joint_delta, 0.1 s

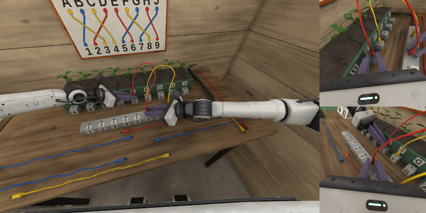R joints 76 42 -100 114 -140 21 38, 487 36 53, 41 76 -50, 88 -47 0, 23. L joints 88 54 -109 99 -88 15 -8, 599 134 53, 55 -61 -57, -75 -67 0, 23. Torso joints 316. Base. Camera 149 -4 463, 67 -3 -74, -5 -100 0

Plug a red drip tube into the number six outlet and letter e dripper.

R557540468540560496472500 L531539508538509543498500 B500500500
